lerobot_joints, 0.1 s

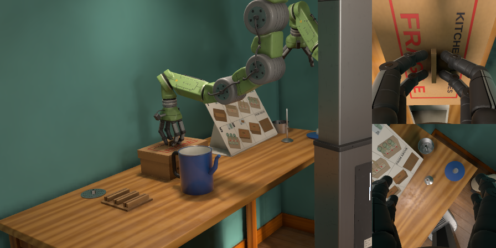R joints 7 -29 91 74 108 148 -130, 491 -292 375, 35 -23 -91, -55 -84 -1, 126, tips 18 -74 147, 18 74 147, -18 74 147, -18 -74 147. L joints 19 3 46 50 44 -123 -137, 529 344 119, 1 -1 -100, 95 32 1, 19, tips 18 17 147, 18 -17 146, -18 -17 147, -18 17 147. Torso joints 818. Base. Camera -1169 1215 640, 85 -47 -23, -50 -87 -7
{"right_j1.pos": 6.7, "right_j2.pos": -29.3, "right_j3.pos": 91.1, "right_j4.pos": 74.0, "right_j5.pos": 108.2, "right_j6.pos": 148.2, "right_j7.pos": -130.2, "right_grip.pos": 100, "right_thumb_x.pos": 18.4, "right_thumb_y.pos": -73.9, "right_thumb_z.pos": 146.7, "right_index_x.pos": 18.4, "right_index_y.pos": 73.7, "right_index_z.pos": 146.7, "right_middle_x.pos": -18.4, "right_middle_y.pos": 73.7, "right_middle_z.pos": 146.7, "right_ring_x.pos": -18.4, "right_ring_y.pos": -73.7, "right_ring_z.pos": 146.7, "left_j1.pos": 18.6, "left_j2.pos": 3.1, "left_j3.pos": 46.5, "left_j4.pos": 50.4, "left_j5.pos": 43.6, "left_j6.pos": -123.2, "left_j7.pos": -137.0, "left_grip.pos": 15, "left_thumb_x.pos": 18.5, "left_thumb_y.pos": 17.3, "left_thumb_z.pos": 146.8, "left_index_x.pos": 18.4, "left_index_y.pos": -17.4, "left_index_z.pos": 146.4, "left_middle_x.pos": -18.4, "left_middle_y.pos": -17.1, "left_middle_z.pos": 146.8, "left_ring_x.pos": -18.4, "left_ring_y.pos": 16.9, "left_ring_z.pos": 146.8, "t1.pos": 818.0, "forward.pos": 0.0, "left.pos": 0.0, "turn_left.pos": 0.0}

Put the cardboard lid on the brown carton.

{"right_j1.pos": 6.8, "right_j2.pos": -29.4, "right_j3.pos": 91.2, "right_j4.pos": 74.1, "right_j5.pos": 108.3, "right_j6.pos": 148.2, "right_j7.pos": -130.3, "right_grip.pos": 100, "right_thumb_x.pos": 18.4, "right_thumb_y.pos": -73.8, "right_thumb_z.pos": 146.7, "right_index_x.pos": 18.4, "right_index_y.pos": 73.6, "right_index_z.pos": 146.7, "right_middle_x.pos": -18.4, "right_middle_y.pos": 73.6, "right_middle_z.pos": 146.7, "right_ring_x.pos": -18.4, "right_ring_y.pos": -73.6, "right_ring_z.pos": 146.7, "left_j1.pos": 18.6, "left_j2.pos": 1.8, "left_j3.pos": 49.8, "left_j4.pos": 50.7, "left_j5.pos": 45.8, "left_j6.pos": -126.8, "left_j7.pos": -134.8, "left_grip.pos": 28, "left_thumb_x.pos": 18.5, "left_thumb_y.pos": 28.3, "left_thumb_z.pos": 146.8, "left_index_x.pos": 18.4, "left_index_y.pos": -28.4, "left_index_z.pos": 146.4, "left_middle_x.pos": -18.4, "left_middle_y.pos": -28.1, "left_middle_z.pos": 146.8, "left_ring_x.pos": -18.4, "left_ring_y.pos": 27.9, "left_ring_z.pos": 146.8, "t1.pos": 818.0, "forward.pos": 0.0, "left.pos": 0.0, "turn_left.pos": 0.0}
